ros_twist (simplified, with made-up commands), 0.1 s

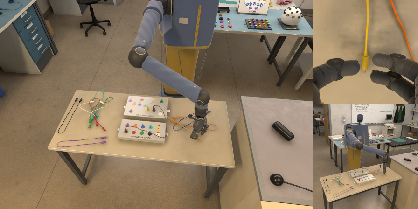R 840 46 35, 8 8 -99, -72 70 0, 17, tips 0 -21 159, 15 19 160, -15 19 160. Base. Camera 1591 -227 1249, -64 -1 -77, -1 100 0

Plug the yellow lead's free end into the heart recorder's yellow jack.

twist: {linear: {x: 0.002, y: 0.004, z: -0.071}, angular: {x: 0.00, y: 0.00, z: 0.00}}
gripper: {position: 0.017}
thumb: {thumb_x: 0.000, thumb_y: 0.000, thumb_z: 0.000}
index: {index_x: 0.000, index_y: 0.000, index_z: 0.000}
middle: {middle_x: 0.000, middle_y: 0.000, middle_z: 0.000}
cmd_vel: {linear: {x: 0.000, y: 0.000}, angular: {z: 0.00}}
